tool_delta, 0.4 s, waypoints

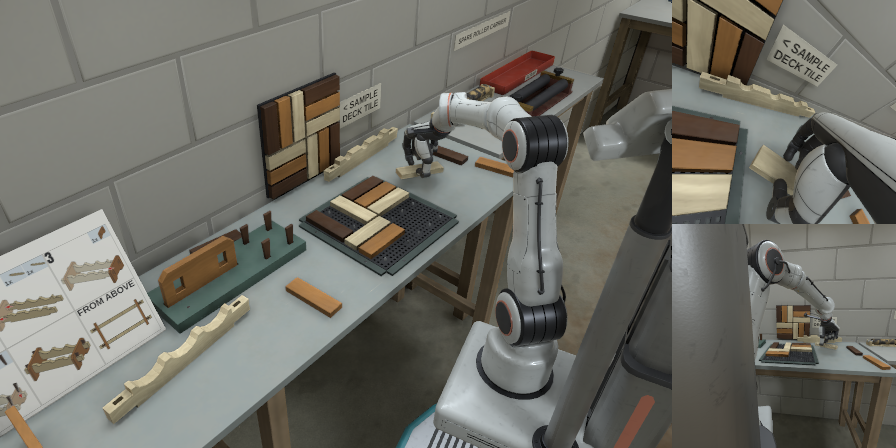R 236 889 1426, -1 100 -1, -31 0 95, 21, tips 24 35 155, 24 92 157, 9 62 99, -14 58 88, -30 56 80. Base. Camera 1787, 0 61 79, 100 1 0

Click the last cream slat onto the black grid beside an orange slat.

R552421487500501551485t501505498i501496499m500500500r500500500l501501500 B500500500
